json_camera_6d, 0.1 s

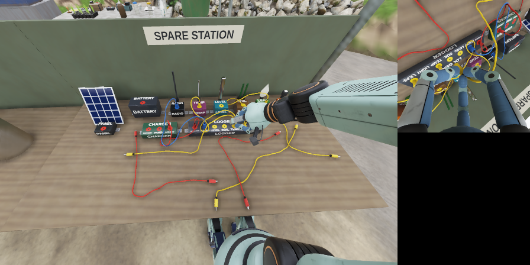R 146 -44 526, -44 10 89, -56 -81 -19, 8, tips 0 -18 146, 9 3 144, -8 3 144. Base. Head -3 54. Camera 582, 0 -58 -81
{"arm": {"position": [0.146, -0.044, 0.526], "rotation": [-0.703, 0.580, -0.411, -0.557, -0.809, -0.189], "gripper": 0.008, "thumb": [0.000, -0.018, 0.146], "index": [0.009, 0.003, 0.144], "middle": [-0.008, 0.003, 0.144]}, "base": [0.000, 0.000, 0.000], "head": [-0.050, 0.949]}

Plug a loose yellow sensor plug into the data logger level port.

{"arm": {"position": [0.116, -0.068, 0.568], "rotation": [-0.734, 0.553, -0.394, -0.493, -0.833, -0.252], "gripper": 0.000, "thumb": [0.000, -0.018, 0.146], "index": [-0.001, 0.002, 0.139], "middle": [0.002, 0.002, 0.138]}, "base": [0.000, 0.000, 0.000], "head": [-0.052, 0.947]}
